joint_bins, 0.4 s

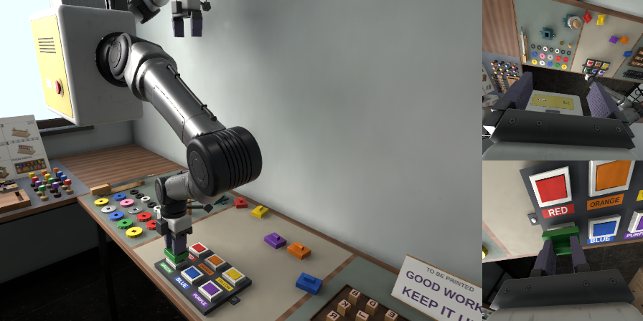R joints -16 71 -65 136 8 -65 79, 70 -304 70, 0 0 -100, 0 -100 0, 27. L joints 120 18 -78 109 124 -99 97, 340 0 638, 0 0 -100, 0 -100 0, 94. Torso joints 438. Base. Camera -303 -949 583, 65 68 -34, 73 -69 2

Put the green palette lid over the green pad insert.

129 120 127 114 127 134 123 60 128 128 128 128 128 128 128 255 128 128 128 128
